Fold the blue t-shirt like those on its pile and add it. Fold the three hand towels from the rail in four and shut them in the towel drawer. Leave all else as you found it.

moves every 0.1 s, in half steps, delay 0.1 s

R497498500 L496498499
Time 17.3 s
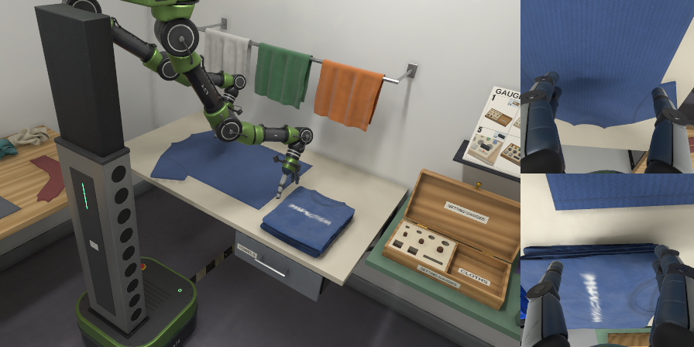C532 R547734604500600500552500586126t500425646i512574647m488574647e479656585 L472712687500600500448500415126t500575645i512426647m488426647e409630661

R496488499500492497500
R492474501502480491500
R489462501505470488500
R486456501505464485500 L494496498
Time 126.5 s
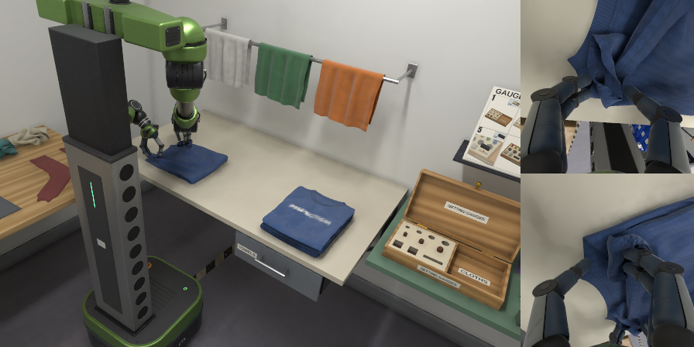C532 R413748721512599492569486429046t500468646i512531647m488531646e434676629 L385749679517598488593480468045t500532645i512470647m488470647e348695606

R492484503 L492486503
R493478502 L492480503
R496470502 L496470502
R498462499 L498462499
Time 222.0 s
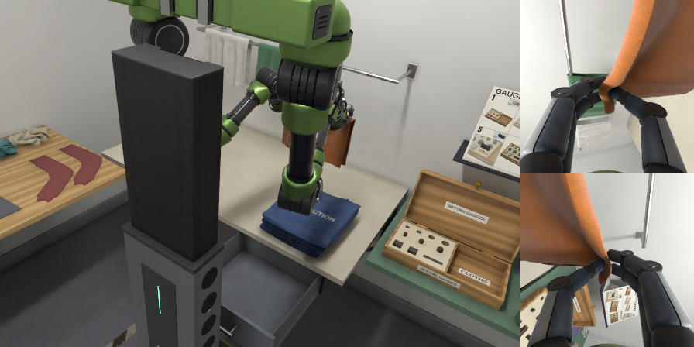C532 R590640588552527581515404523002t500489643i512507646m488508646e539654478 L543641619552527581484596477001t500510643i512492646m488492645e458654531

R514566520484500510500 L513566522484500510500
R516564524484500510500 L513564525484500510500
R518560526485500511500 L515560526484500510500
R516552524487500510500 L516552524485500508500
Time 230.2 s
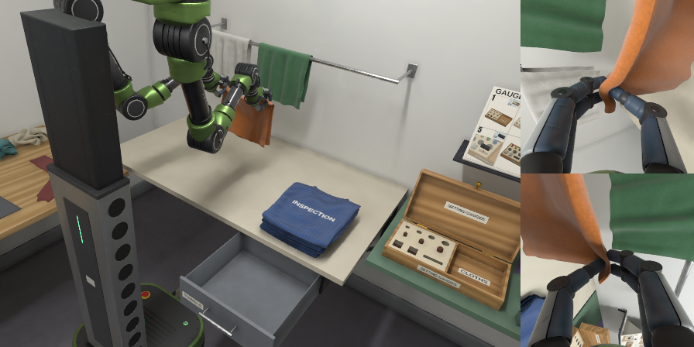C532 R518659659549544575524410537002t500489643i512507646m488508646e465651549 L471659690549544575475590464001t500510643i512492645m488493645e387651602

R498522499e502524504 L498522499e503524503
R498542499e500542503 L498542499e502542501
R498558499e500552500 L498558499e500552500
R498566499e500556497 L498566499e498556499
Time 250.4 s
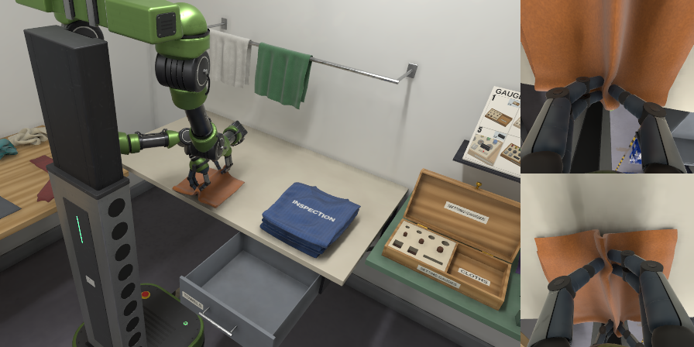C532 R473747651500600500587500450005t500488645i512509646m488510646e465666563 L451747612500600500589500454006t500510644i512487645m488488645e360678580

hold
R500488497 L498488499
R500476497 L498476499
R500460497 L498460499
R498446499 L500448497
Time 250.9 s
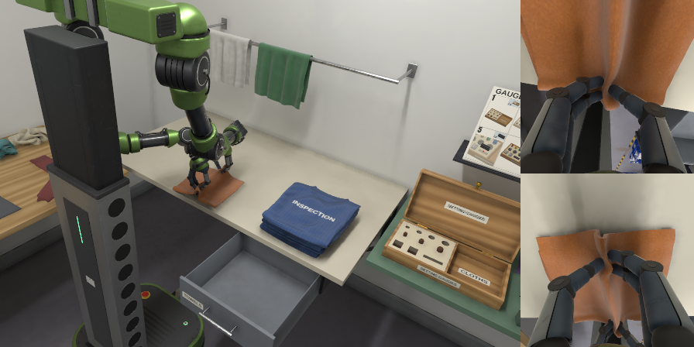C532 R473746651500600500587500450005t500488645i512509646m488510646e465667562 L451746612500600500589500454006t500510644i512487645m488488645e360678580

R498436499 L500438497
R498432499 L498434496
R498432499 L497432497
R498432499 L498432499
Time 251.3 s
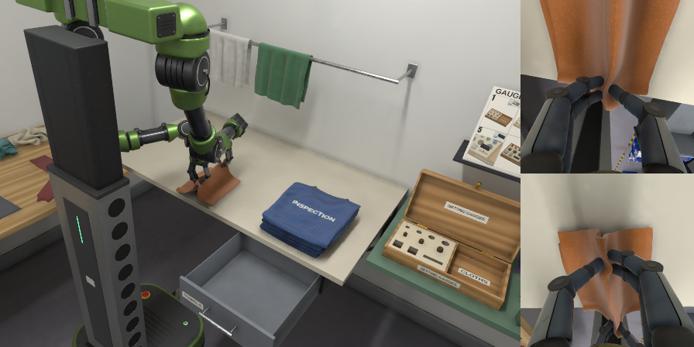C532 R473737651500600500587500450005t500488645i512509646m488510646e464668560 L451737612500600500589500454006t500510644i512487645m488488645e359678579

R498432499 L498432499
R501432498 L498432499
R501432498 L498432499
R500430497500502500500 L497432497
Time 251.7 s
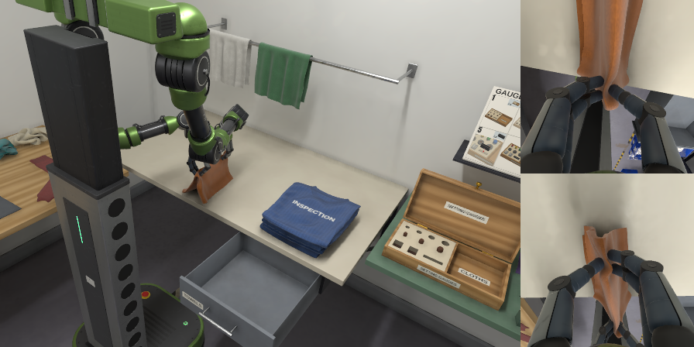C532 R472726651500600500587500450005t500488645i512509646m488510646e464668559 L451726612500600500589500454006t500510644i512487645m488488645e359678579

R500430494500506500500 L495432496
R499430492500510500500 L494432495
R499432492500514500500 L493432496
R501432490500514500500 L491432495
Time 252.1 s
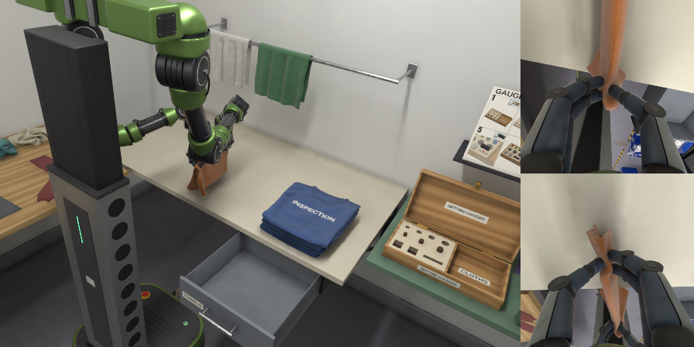C532 R473715651500600500586500448005t500488645i512509646m488510646e464669559 L451716612500600500589500454006t500510644i512487645m488488645e360678580

R501432490500514500500 L491432495
R501432490500514500500 L491432495500498500500
R499432492500514500500 L493432496
R501434493500512500500 L493434496
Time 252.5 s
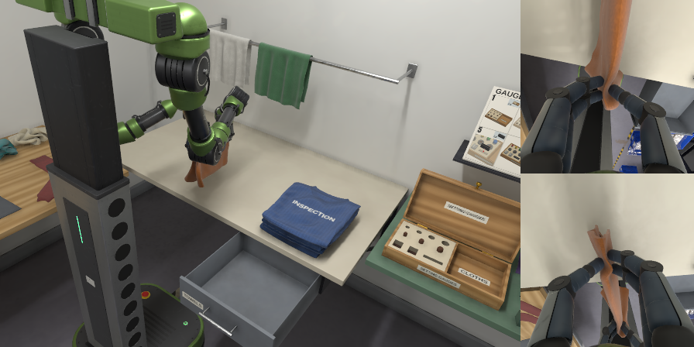C532 R473705650500600500581500442005t500488645i512508646m488510646e464669558 L449705611500600500589500454006t500510644i512487645m488488645e362678581

R500442494 L494442498
R501454496 L497454497
R500470497500502500500 L497470497499500502500
hold
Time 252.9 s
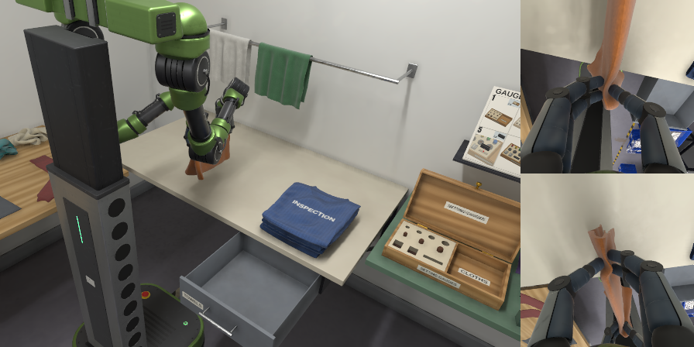C532 R473695649500600500578500438005t500488645i512508646m488510646e464668559 L449696611500600500589499455006t500510644i512487645m488488645e365678582

hold
hold
hold
hold
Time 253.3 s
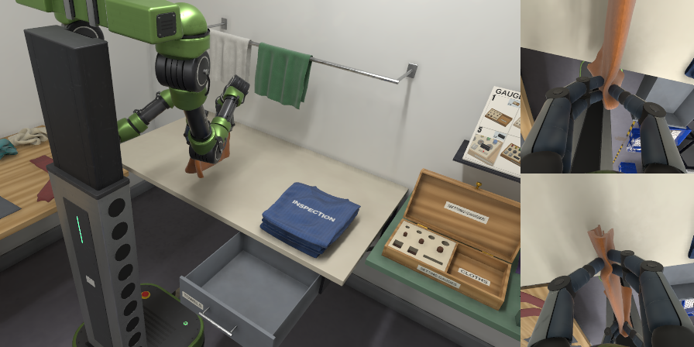C532 R473694649500600500578500438005t500488645i512508646m488510646e464668560 L449694611500600499589500454006t500510644i512487645m488488645e366678583

hold
hold
hold
hold
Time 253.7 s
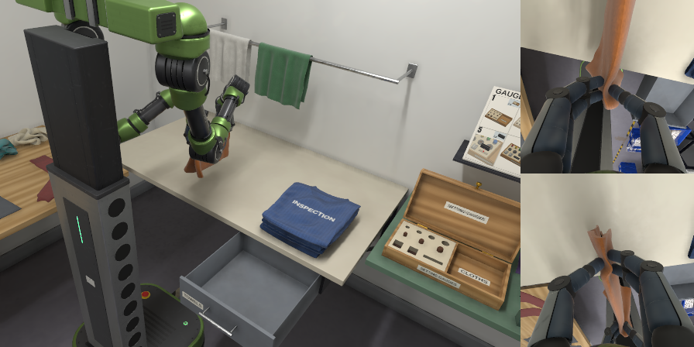C532 R473694649500600500578500438005t500488645i512508646m488510646e464668560 L449694611500600499589500454006t500510644i512487645m488488645e366678583

hold
hold
hold
hold
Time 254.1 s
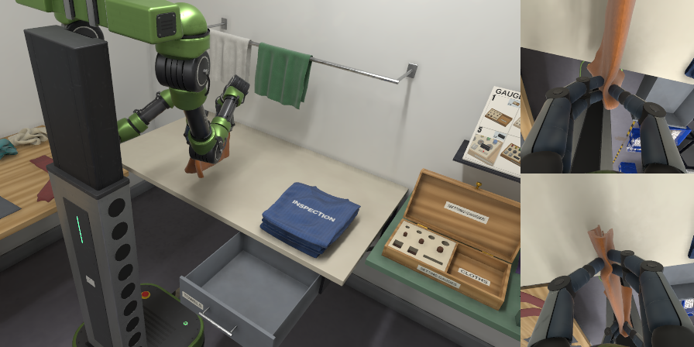C532 R473694649500600500578500438005t500488645i512508646m488510646e464668560 L449694611500600499589500454006t500510644i512487645m488488645e366678583

hold
hold
hold
hold
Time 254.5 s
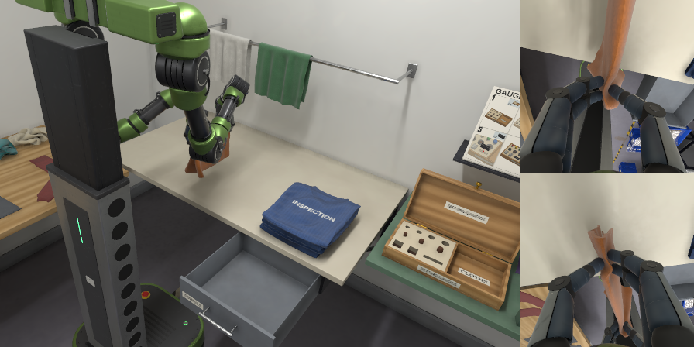C532 R473694649500600500578500438005t500488645i512508646m488510646e464668560 L449694611500600499589500454006t500510644i512487645m488488645e366678583

hold
hold
hold
hold
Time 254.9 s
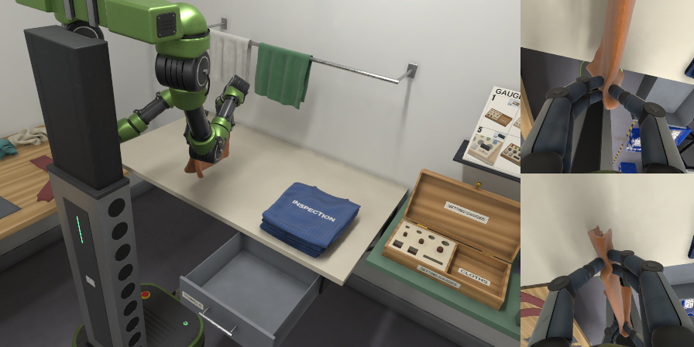C532 R473694649500600500578500438005t500488645i512508646m488510646e464668560 L449694611500600499589500454006t500510644i512487645m488488645e366678583

B500500497
B501501491
B503502484
B504502477
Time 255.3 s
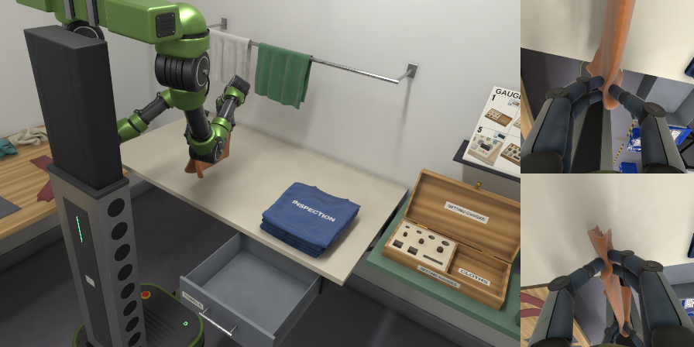C532 R474694648500600500577500437005t500488645i512508646m488510646e465668559 L449694610500600499588500453006t500510644i512487645m488488645e366678583

B504502471
B505503464
Lm500511496 B506503458
B507504452
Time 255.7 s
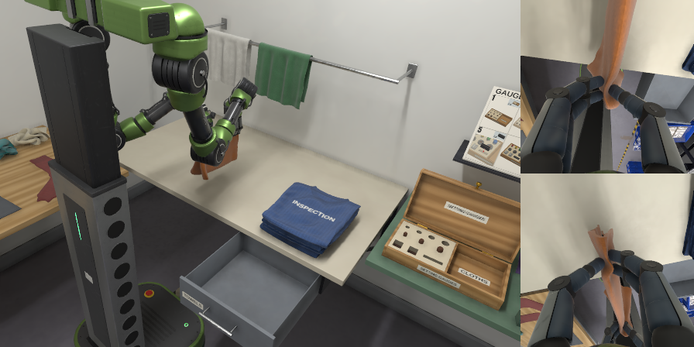C532 R484694643500600500572500430004t500488645i512508646m488510646e467668555 L456694608500600499584500446005t500510644i512487645m488488645e371678588

B508504446
B509504441
B510505436
B510505432
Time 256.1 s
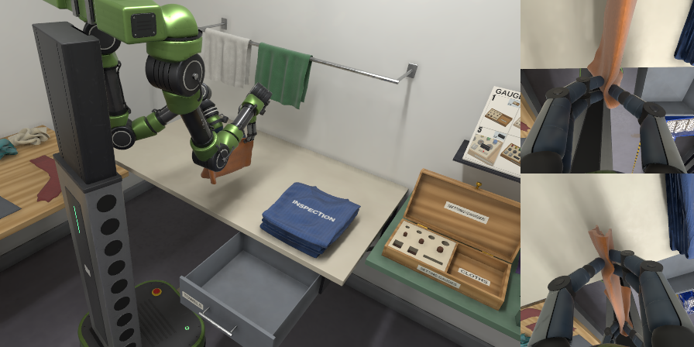C532 R501694632500600500560500420004t500488645i512508646m488510646e470668548 L468694601500600499575500434005t500510644i512487645m488488646e381678595

B511505427
B512506424
B512506421
B512506419
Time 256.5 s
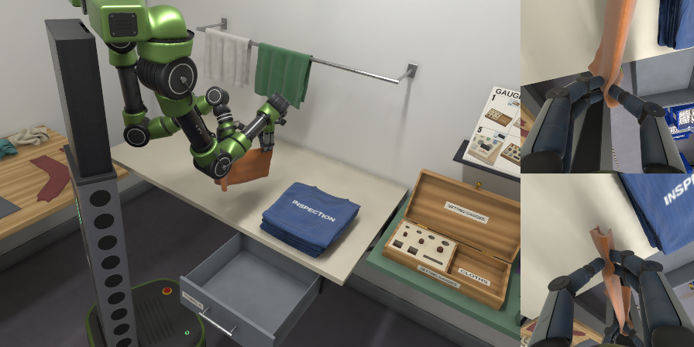C532 R521694612500600500541500409004t500488645i512508646m488510646e472668536 L482694589499600499559500419005t500509644i512487645m488488646e395678602

B512506417
B513506416
B513506415
R498498499 B513506415
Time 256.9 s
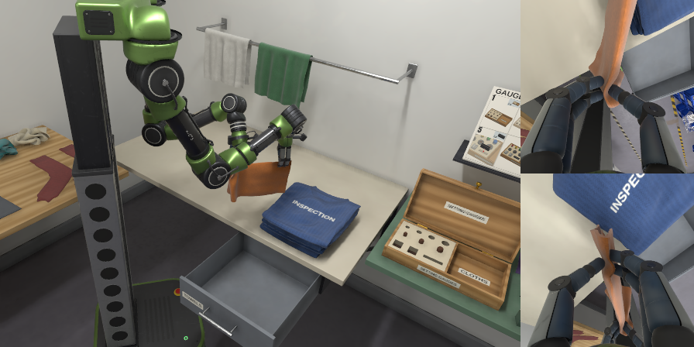C532 R537694584500600500517500402004t500488645i512508646m488510646e472668523 L494694572499600499537500407004t500509643i512487645m488488646e413678605

B513506415
B513506417
B512506418
B512506420
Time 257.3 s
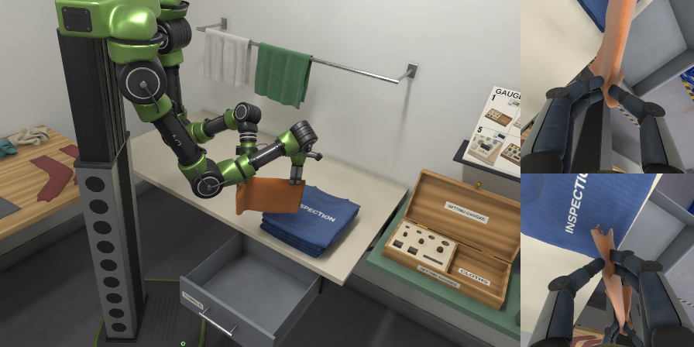C532 R547694553500600500492500400004t500488645i512508646m488510646e468668510 L502694552499600500512500401004t500509643i512487645m488488646e432678605

B512506423
B511505426
B510505430
B510505434
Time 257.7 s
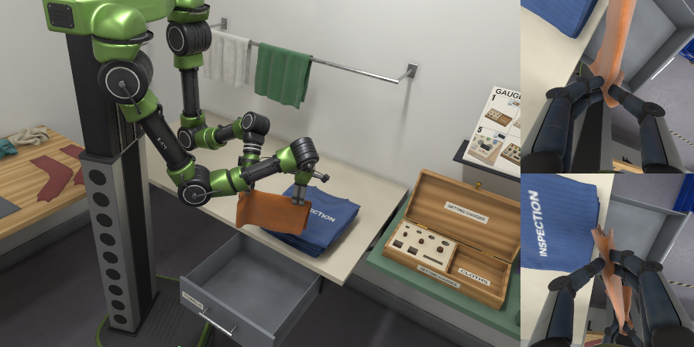C532 R549694523500600500469500405004t500488645i512508646m488510646e462668499 L505694532499600500489500401004t500509643i512487645m488488646e449678600

B509505439
R499498502500502500500 B508504444
B508504449
B507503455
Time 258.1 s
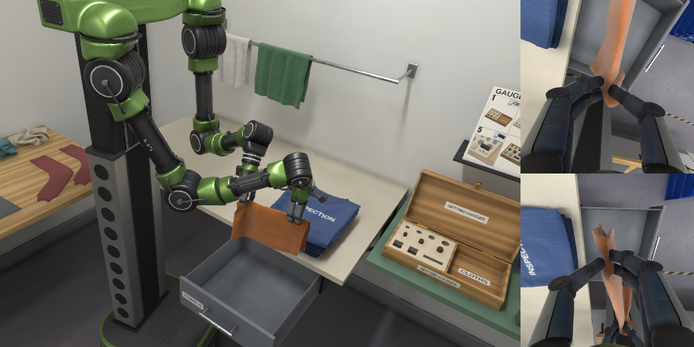C532 R545694499500600500452500412004t500488645i512508646m488510646e455668492 L503694517499600500471500404004t500509643i512487645m488488646e461678593

B506503461
B505502468
B504502474
B502502481
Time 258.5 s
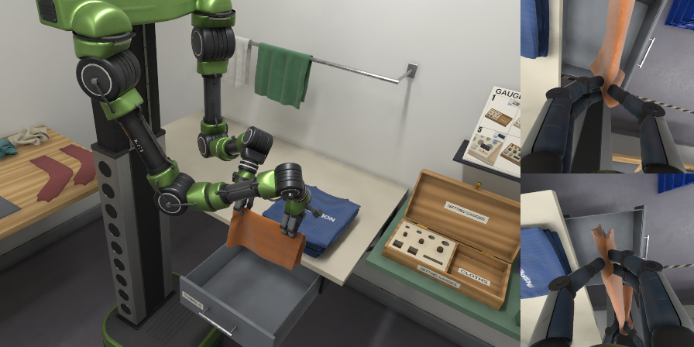C532 R540694484500600500441500419004t500489645i512508646m488510646e451668488 L501694506499600500459500409004t500509643i512487645m488488646e468678588

B501501488
hold
hold
hold
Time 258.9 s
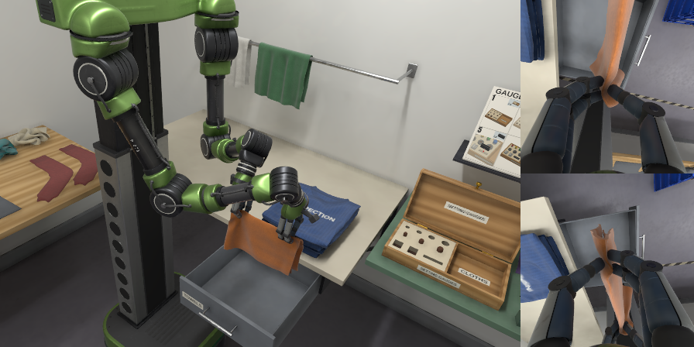C532 R538694479500600500438500422004t500489645i512508646m488510646e449668487 L500694503499600500456500410004t500509643i512487645m488488646e470678586

hold
hold
hold
hold
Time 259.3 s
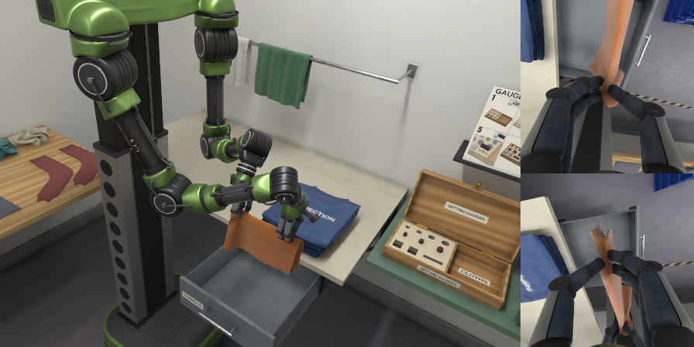C532 R538694479500600500438500422004t500489645i512508646m488510646e449668487 L500694503499600500456500410004t500509643i512487645m488488646e470678586

hold
hold
hold
hold
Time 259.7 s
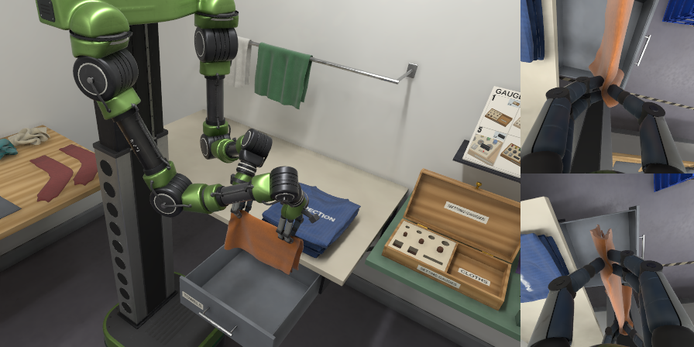C532 R538694479500600500438500421004t500489645i512508646m488510646e449668487 L500694503499600500456500410004t500509643i512487645m488488646e470678586

hold
hold
hold
hold
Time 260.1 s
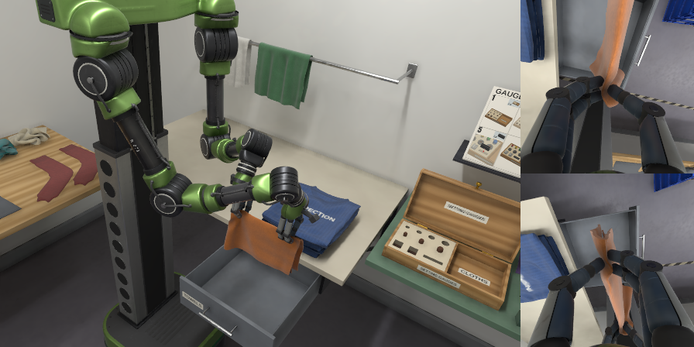C532 R538694479500600500438500421004t500489645i512508646m488510646e449668487 L500694503499600500456500410004t500509643i512487645m488488646e470678586

hold
hold
hold
hold
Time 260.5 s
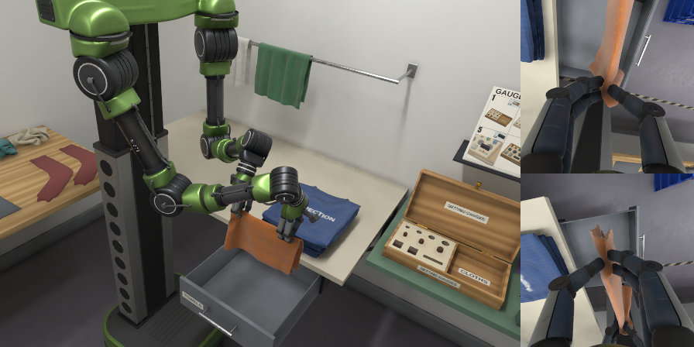C532 R538694479500600500438500421004t500489645i512508646m488510646e449668487 L500694503499600500456500410004t500509643i512487645m488488646e470678586

hold
hold
R499502502 L499504502
R499514502e501514498 L499514502e501516498
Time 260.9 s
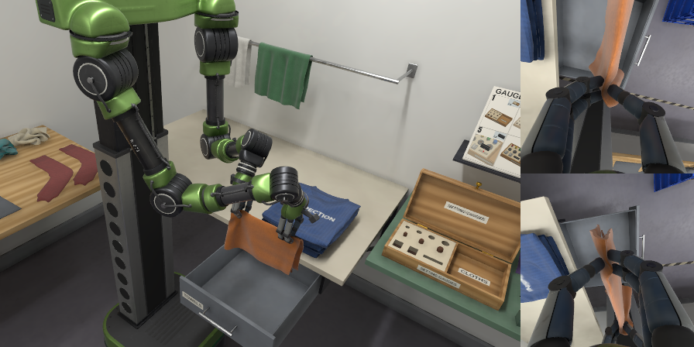C532 R538694479500600500438500421004t500489645i512508646m488510646e449668487 L500694503499600500456500410004t500509643i512487645m488488646e470678586

R497532500e501532498 L499532502e501534498
R497550500e500548500 L497550500e500550500
R497564500e498556499 L497564500e497556503
R499566502e497558500 L497566500e497556503
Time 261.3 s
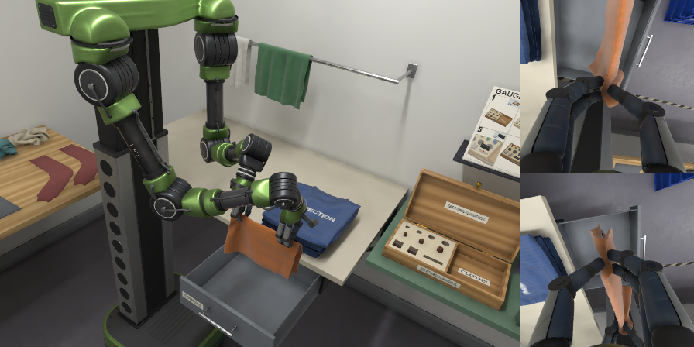C532 R538699479500600500438500421004t500489645i512508646m488510646e449672487 L500699503499600500456500410004t500509643i512487645m488488646e470682586

R499562502e500556500 L496562502e499556502
R499554502e501556498 L497556503e500556500
R499554502e503556500 L497554503e501556498
R499554502e503556500 L499554502e501556498
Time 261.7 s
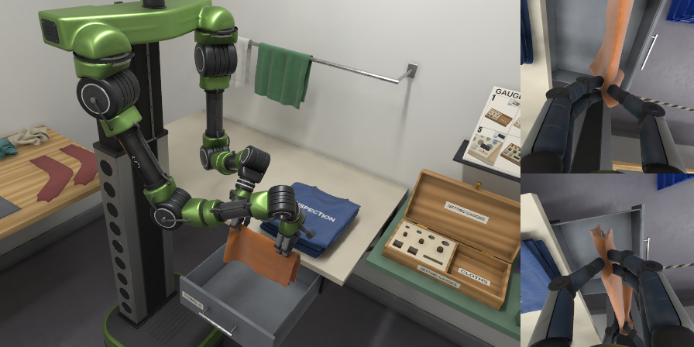C532 R538709480500600500438500421004t500489645i512508646m488510646e448681487 L500709503499600500456500410004t500509643i512487645m488488646e470691587

R499554502e503556500 L497554500e501556498
R499552502e503556500 L497554500e503556497
R497546500e504554498 L497546500e502556494
R497532500e507544498 L499532502e504548493
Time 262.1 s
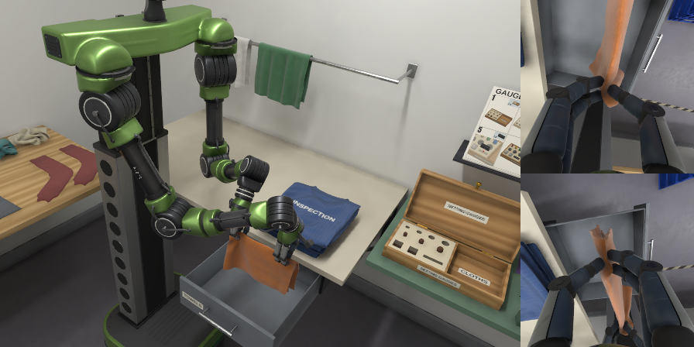C532 R538718480500600500438500422004t500489645i512508646m488510646e448690487 L500718503499600500456500410004t500509643i512487645m488488646e470700587

hold
hold
hold
R499500502
